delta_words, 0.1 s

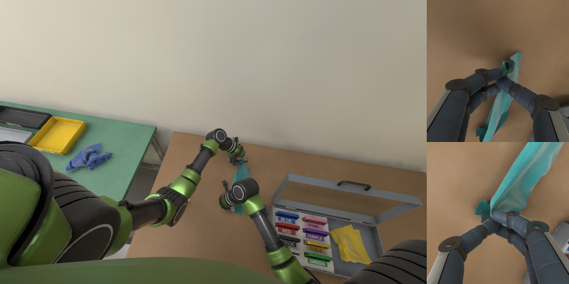R 86 846 190, 17 98 13, 93 -20 32, 0, tips 0 -7 144, 12 1 145, -12 2 146. L 134 847 398, 24 97 -6, 94 -25 -22, 0, tips 0 8 143, 12 -2 145, -12 -2 145. Base. Camera 1775, 0 85 53, 100 0 0

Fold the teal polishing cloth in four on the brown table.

R left 14 down 10 away 3 tipnear 1 cw 1 tipright 2t500525484i500480488m500480488 L left 13 down 10 away 4 tipnear 1 tipright 2t500476486i500520488m500518490 B500500500
